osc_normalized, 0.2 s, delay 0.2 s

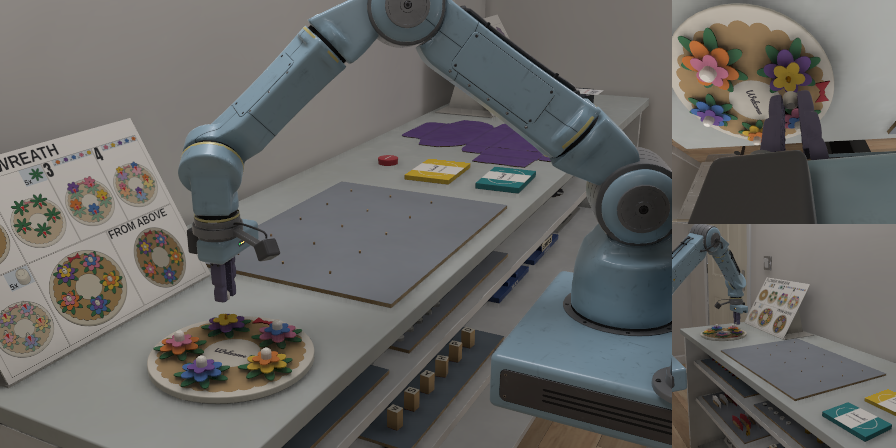R 556 295 76, 0 0 -100, 11 -99 0, 13. Base. Camera -142 1138 563, 48 -81 -34, -86 -51 -3

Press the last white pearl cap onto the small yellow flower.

[0.000, 0.001, -0.022, 0.000, 0.000, 0.000, 0.99, 0.000, 0.000, 0.000]
